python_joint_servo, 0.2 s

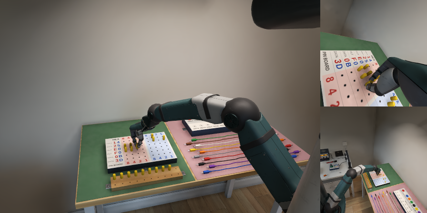R joints -41 41 77 25 0, 575 468 64, 0 0 -100, 75 66 0, 1, tips 15 35 124, 17 56 126, 7 45 63. Torso joints 488. Camera -274 411 692, 89 -5 -45, -4 -100 3
arm.servo_j([-0.716, 0.709, 1.342, 0.441, 0.001])
arm.gripper.move(0.001)
arm.move_thumb(0.015, 0.035, 0.124)
arm.move_index(0.017, 0.056, 0.126)
arm.move_middle(0.007, 0.045, 0.063)
torso.move(0.488)

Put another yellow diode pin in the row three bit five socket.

arm.servo_j([-0.716, 0.716, 1.357, 0.421, 0.001])
arm.gripper.move(0.000)
arm.move_thumb(0.017, 0.049, 0.120)
arm.move_index(0.019, 0.043, 0.121)
